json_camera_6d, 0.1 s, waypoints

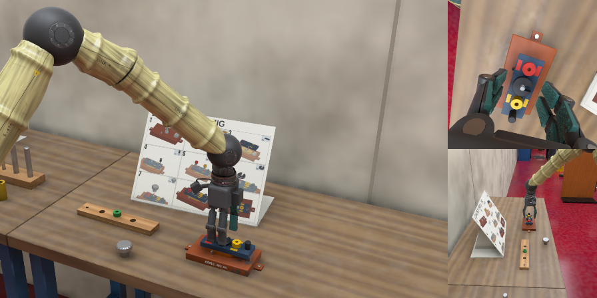R -3 215 1441, -2 91 42, 39 -38 84, 64. Base. Camera 875, 2 -91 -41
{"arm": {"position": [-0.003, 0.215, 1.441], "rotation": [-0.919, -0.178, 0.352, 0.394, -0.376, 0.839], "gripper": 0.064}, "base": [0.000, 0.000, 0.000]}

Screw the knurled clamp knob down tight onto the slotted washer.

{"arm": {"position": [-0.031, 0.196, 1.434], "rotation": [-0.974, -0.105, 0.203, 0.228, -0.396, 0.890], "gripper": 0.064}, "base": [0.000, 0.000, 0.001]}
